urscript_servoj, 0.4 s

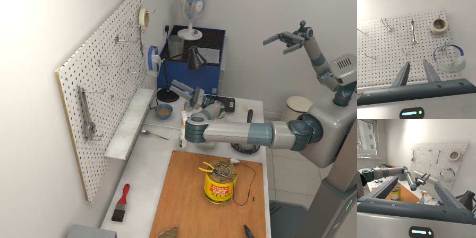R joints 67 40 -25 110 -55 63 -20, 526 -89 1319, -2 100 -7, 100 2 -3, 128. L joints 93 57 -111 119 -30 -114 -81, 672 473 1185, 63 64 44, 70 -71 1, 46. Torso joints 661. Camera -439 1258 2052, 63 -47 -62, -57 -82 3
servoj([1.1754, 0.7027, -0.4288, 1.9257, -0.9581, 1.0944, -0.3550]) # right
rq_move(0) # right
servoj([1.6198, 0.9885, -1.9343, 2.0783, -0.5151, -1.9835, -1.4154]) # left
rq_move(163) # left
set_torso([0.661])

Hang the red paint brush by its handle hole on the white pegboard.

servoj([1.1902, 0.6998, -0.4301, 1.9186, -0.9572, 1.0982, -0.3467]) # right
servoj([1.6292, 0.9915, -1.9294, 2.0816, -0.5089, -1.9778, -1.4233]) # left
set_torso([0.629])
